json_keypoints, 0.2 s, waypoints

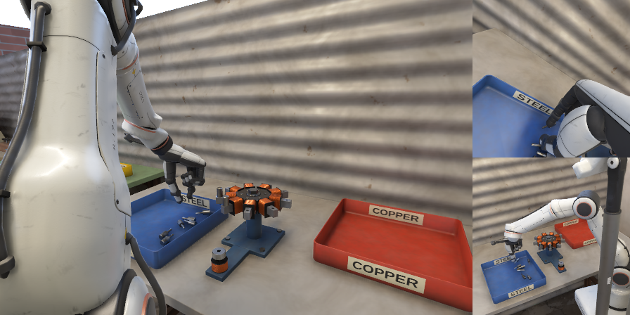R 511 472 87, 0 0 -100, 100 4 0, 7, tips 22 46 177, 22 87 178, 9 62 100, -14 57 90, -31 56 80. Base. Camera 33 -207 414, 71 66 -24, 67 -74 -3
{"arm": {"points": [511.2, 471.8, 207.0, 498.1, 471.3, 87.0, 524.9, 472.4, 87.1], "thumb": [22.2, 46.5, 176.5], "index": [22.1, 86.9, 178.4], "middle": [9.3, 62.3, 99.9], "ring": [-13.8, 56.9, 89.9], "little": [-30.7, 56.5, 80.1]}, "base": [0.0, 0.0, 0.000]}

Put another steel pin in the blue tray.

{"arm": {"points": [508.2, 412.9, 280.9, 495.7, 409.1, 160.8, 521.9, 416.9, 161.0], "thumb": [21.9, 46.2, 176.6], "index": [21.9, 86.4, 178.3], "middle": [8.7, 62.4, 104.9], "ring": [-13.7, 57.4, 93.7], "little": [-30.1, 56.5, 83.5]}, "base": [0.0, 0.1, 0.001]}
